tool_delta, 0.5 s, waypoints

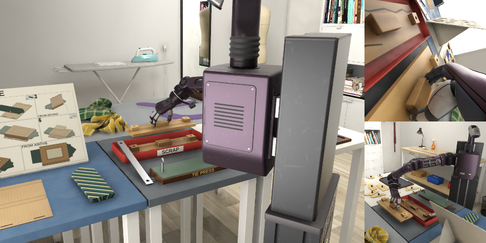R -92 424 1399, -21 91 36, -87 -1 -49, 55, tips 13 7 105, 20 74 106, 6 74 105, -8 33 50, -18 33 45. Base. Camera 485, 0 29 96, 100 0 0

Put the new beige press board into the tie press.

R516501446500500500485t501524497i499488500m499487498r500501497l500501498 B500500500
